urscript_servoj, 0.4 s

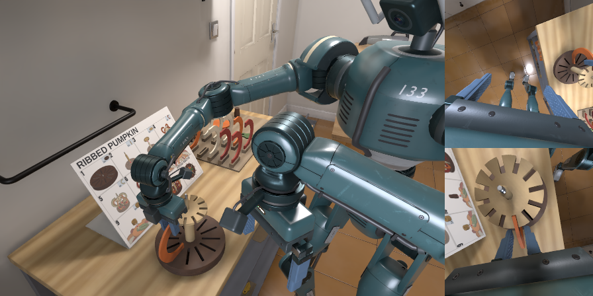R joints 77 22 -86 59 -98 91 7, 557 -179 147, -14 -7 -99, -50 87 1, 24. L joints 91 29 -78 93 -89 102 -116, 477 109 327, 0 0 -100, 0 -100 0, 110. Torso joints 468. Base. Camera 686 334 719, -41 -73 -54, -87 49 -1
servoj([1.3369, 0.3888, -1.5084, 1.0340, -1.7172, 1.5896, 0.1281]) # right
rq_move(200) # right
servoj([1.5837, 0.5122, -1.3624, 1.6236, -1.5477, 1.7844, -2.0264]) # left
rq_move(0) # left
set_torso([0.468])
set_base([0.000, 0.000, 0.0000])

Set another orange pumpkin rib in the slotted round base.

servoj([1.4147, 0.4279, -1.4820, 1.1077, -1.6837, 1.6814, 0.1836]) # right
